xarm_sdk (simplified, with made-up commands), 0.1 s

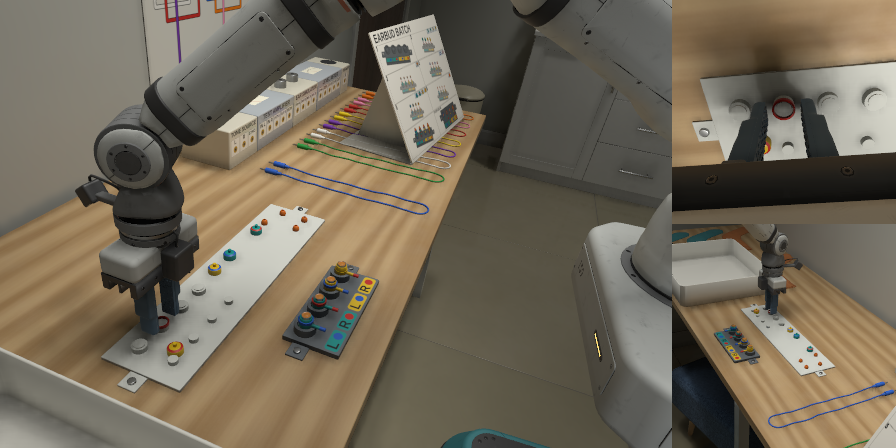R 679 206 28, 0 0 -100, -8 -100 0, 28. Base. Camera 375 597 464, 20 -83 -52, -95 -29 10
arm.set_servo_cartesian([678.8, 205.9, 27.7, -179.9, -0.1, -4.9])
arm.set_gripper_position(218)
base.move(0.0, 0.0, 0.0)

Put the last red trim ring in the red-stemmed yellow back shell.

arm.set_servo_cartesian([679.0, 205.9, 24.4, -179.9, 0.0, -4.9])
base.move(0.2, 0.0, 0.0)
